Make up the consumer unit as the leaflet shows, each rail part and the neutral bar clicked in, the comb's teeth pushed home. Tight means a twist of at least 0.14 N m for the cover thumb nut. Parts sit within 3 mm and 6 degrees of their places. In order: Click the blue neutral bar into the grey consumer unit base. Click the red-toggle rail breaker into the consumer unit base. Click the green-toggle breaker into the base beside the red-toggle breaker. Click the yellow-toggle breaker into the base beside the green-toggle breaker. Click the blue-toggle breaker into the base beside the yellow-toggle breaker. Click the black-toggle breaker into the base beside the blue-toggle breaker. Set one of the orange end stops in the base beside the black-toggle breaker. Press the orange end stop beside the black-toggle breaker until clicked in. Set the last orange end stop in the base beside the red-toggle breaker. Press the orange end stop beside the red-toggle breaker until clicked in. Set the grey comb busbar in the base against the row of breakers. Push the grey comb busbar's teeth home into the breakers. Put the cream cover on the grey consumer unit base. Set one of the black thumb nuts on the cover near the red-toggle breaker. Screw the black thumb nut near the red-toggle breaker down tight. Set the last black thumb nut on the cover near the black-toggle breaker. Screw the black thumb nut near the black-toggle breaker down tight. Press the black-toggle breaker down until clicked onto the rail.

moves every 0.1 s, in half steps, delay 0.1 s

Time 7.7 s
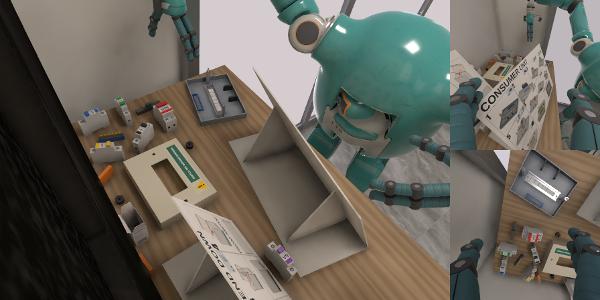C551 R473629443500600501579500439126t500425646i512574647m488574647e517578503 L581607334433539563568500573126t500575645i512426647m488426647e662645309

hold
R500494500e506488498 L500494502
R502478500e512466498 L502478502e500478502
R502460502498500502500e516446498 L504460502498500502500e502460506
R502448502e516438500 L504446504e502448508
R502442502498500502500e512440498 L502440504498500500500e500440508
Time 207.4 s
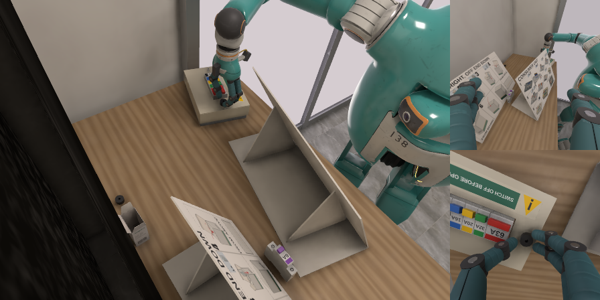C551 R510666434500600500576500435022t500480645i512518646m488519647e543609500 L606584294428539557562500578126t500575645i512426647m488426647e692617286

R498500498500384500500
R498504498500382500500
R498508498500386502500t500502501i500499501m500497500
R500512498500406502500t500504501i500496501m500495500
R500510498500434500500t500504500i500496500m500495500
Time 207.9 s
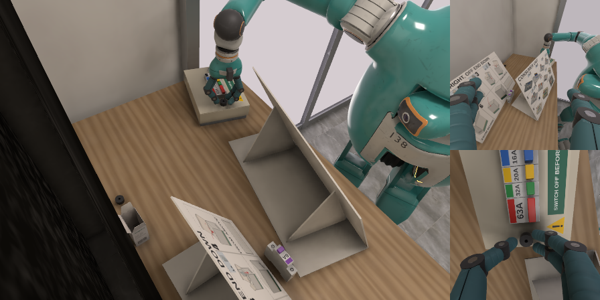C551 R510667433500600500592500538021t500480645i512518646m488519647e543606500 L606584294428539557562500578126t500575645i512426647m488426647e691617285

R500506500500500500500t500506500i500494500m500495500
R500504502500572500500t500506500i500494500m500495500e502500502
R499502504500608500500t500503499i500498499m500497499
R501502504500616498500t500510495i500492496m500491496
R502502502500616498500t500518490i500487493m500485493
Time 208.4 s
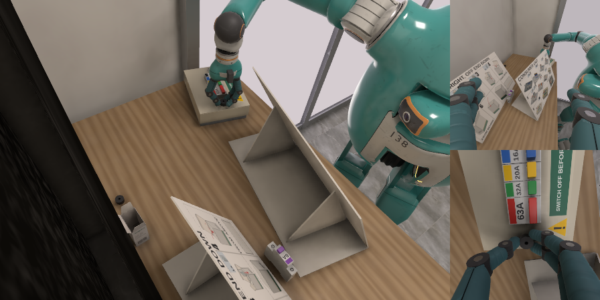C551 R510668433500600500598500519013t500484647i512514648m488515648e543606500 L607584294428539557562500578126t500575645i512426647m488426647e692617286

R502502502500616498500t500521489i500485493m500483492
R504500503500616500500i500486494m500484493
R504500503500616500500
R504500503500616498500
R504500501500616498500m500484493
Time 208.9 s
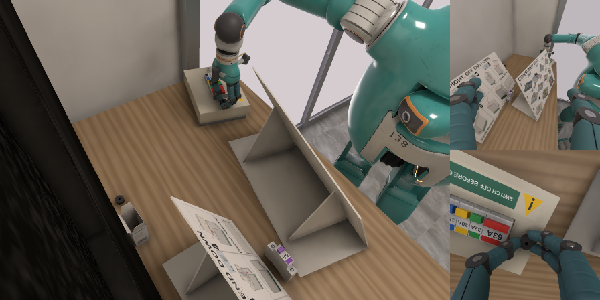C551 R510669434500600500561500421010t500486645i512512646m488513646e544611501 L606584294428539557562500578126t500575645i512426647m488426647e692617286

R504500501500616500500
R504500501500616500500
R504500499500616498500
R504500499500616498500
R502500498500616500500
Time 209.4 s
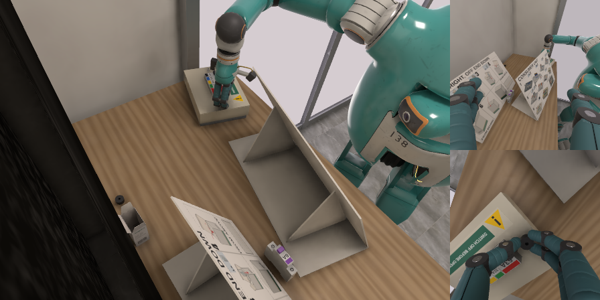C551 R511669434500600500456500410010t500486645i512512646m488514646e544616500 L606584294428539557562500578126t500575645i512426647m488426647e692617286

R502500498500616500500
R502500498498616500500e502502500
R500500498498614498500e498486502
R500500498500576498500
R500500498500530500500
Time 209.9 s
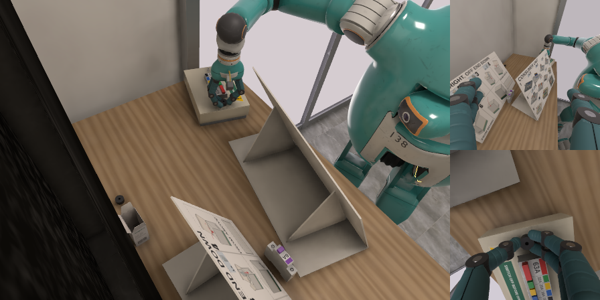C551 R511669433500600500400500498010t500486644i512513646m488514646e545618500 L606584294428539557562500578126t500575645i512426647m488426647e691617285

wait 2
Rt500516492i500488495m500486494
Rt500507497i500495498m500494498
R500498500t500499500i500501500m500501500
Rt500498500i500502500m500502500
Rt500497500i500503500m500503500
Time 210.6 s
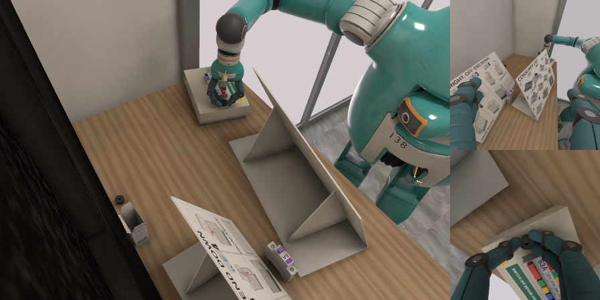C551 R511669433500600500401500511013t500485645i512514646m488515646e544618499 L606584294428539557562500578126t500575645i512426647m488426647e691617285

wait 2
Ri500501500
R500500500500498500500
R500496500500478500500
R500490502500452500500t500499500i500501500m500501500
R500488502500422500500
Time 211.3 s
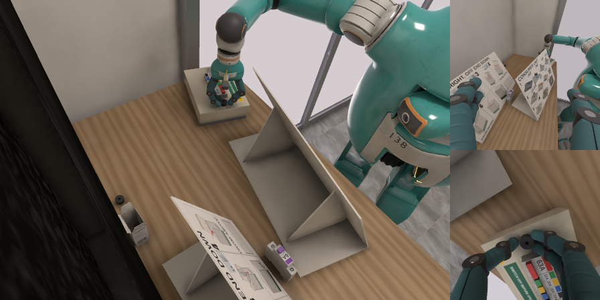C551 R511668433500600500400500499018t500482645i512517646m488517646e544617499 L606584294428539557562500578126t500575645i512426647m488426647e691617285

R502492502500398500500i500501500
R500496502500386502500t500499500i500501500
R498498502500384502500
R500500502502384502500m500501500e497476504
R500500502502384500500t500499500i500501500
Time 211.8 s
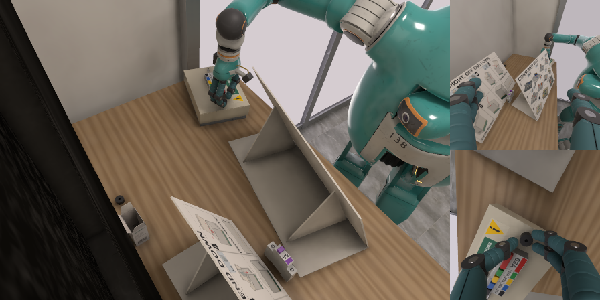C551 R511667434500600500446500416020t500481645i512518646m488518646e544614500 L606584294428539557562500578126t500575645i512426647m488426647e691617285

R498500502500384500500
R498502502500386500500
R498498500500386502500
R498500500500384502500t500499501
R498500500500384500500
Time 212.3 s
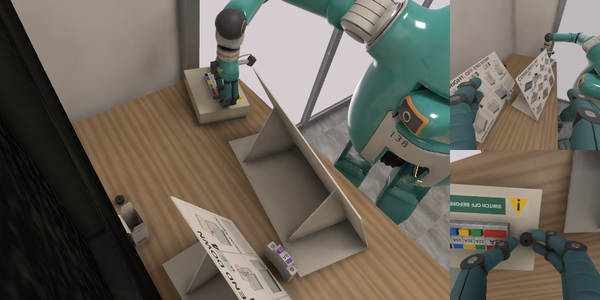C551 R511666434500600500551500414021t500480645i512519646m488519647e544609501 L606584294428539557562500578126t500575645i512426647m488426647e692617286

R498500498500386500500
R498500498500384502500
R498500498500384502500
R498504498502384502500
R500508498502386502500t500503500i500499500m500498500e496486497
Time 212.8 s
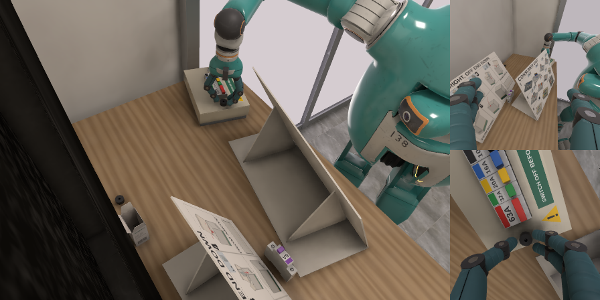C551 R510667433500600500600500507022t500480646i512519646m488519647e543607501 L606584294428539557562500578126t500575645i512426647m488426647e692617286

R500510498500404500500t500505500i500496500m500495500e498486500
R500510498500436500500t500505500
R500508500500500500500t500505500i500496500m500495500
R500504502500572500500t500503500i500496500m500495500
R499502504500608500500t500503499i500499500m500499500
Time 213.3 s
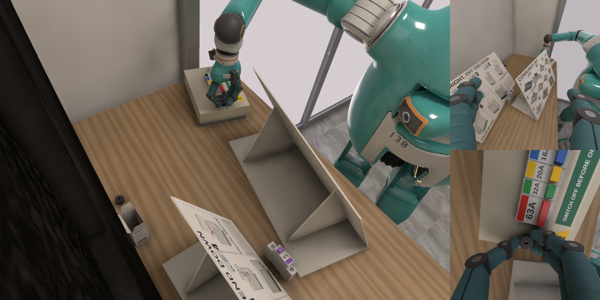C551 R510669433500600500587500549014t500484646i512516646m488515647e542604500 L607584294428539557562500578126t500575645i512426647m488426647e692617286

R501502504498614498500t500511496i500494498m500493497
R501502504498616498500t500518491i500488495m500487494
R502502502500618498500t500522489i500485494m500484493
R504500503500618498500
R506500503500614498500i500486494m500484493
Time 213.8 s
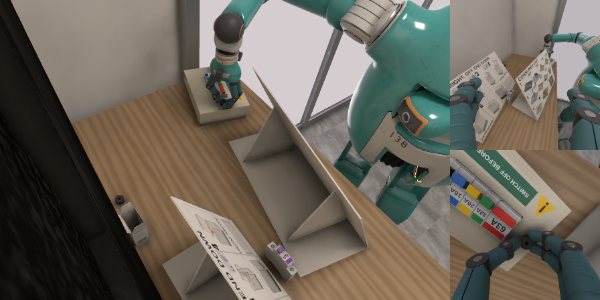C551 R510669434500600500583500445010t500486645i512513646m488513646e543608501 L606584294428539557562500578126t500575645i512426647m488426647e692617286

R504500501500598498500
R504500501500578500500
R504500501500568500500
R504500499500564498500
R504500499500562498500
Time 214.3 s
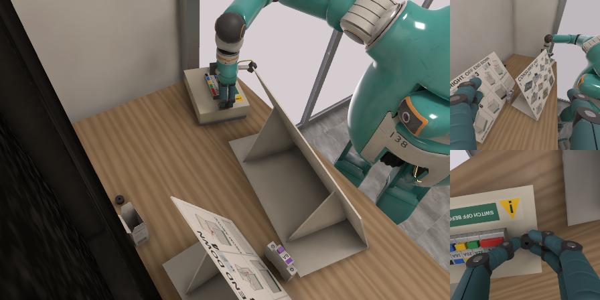C551 R510669434500600500516500401010t500486645i512513646m488513646e544612501 L606584294428539557562500578126t500575645i512426647m488426647e692617286

R504500499500564500500
R504500499500566500500
R504500499498564498500e502504500
R502500498498564498500
R502500498500564500500
